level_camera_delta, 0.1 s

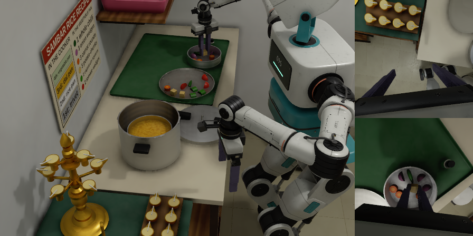R 108 1149 1984, 0 100 -1, 89 0 45, 23. L 135 1032 1016, 0 100 0, -16 0 99, 128. Base. Camera 1190, -2 62 78, 100 3 0

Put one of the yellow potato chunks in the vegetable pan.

R500513500501500500515 L500500500 B500500500
